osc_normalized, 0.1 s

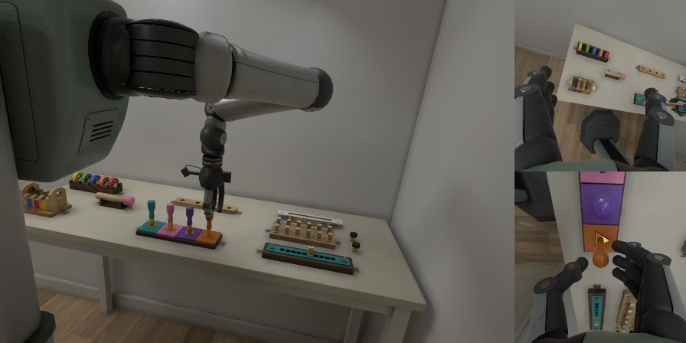R 415 -240 112, 1 0 -100, 100 0 1, 35, tips 0 -27 145, 23 25 146, 0 26 147, -23 25 147. L 432 383 439, 62 -18 -77, 2 -97 25, 126, tips 0 76 145, 23 -74 147, 0 -74 147, -23 -74 147. Base. Camera -411 -427 520, 95 6 -30, 9 -99 9

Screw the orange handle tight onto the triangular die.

[0.014, -0.004, 0.082, 0.000, 0.000, 0.000, 0.45, 0.000, 0.000, 0.000, 0.000, 0.000, 0.000, 0.000, 0.000, 0.000, 0.000, 0.000, 0.000, 0.000, 0.000, 0.000, 0.000, 0.000, 0.000, -1.00, 0.000, 0.000, 0.000, 0.000, 0.000, 0.000, 0.000, 0.000, 0.000, 0.000, 0.000, 0.000, 0.000, 0.000, 0.000]
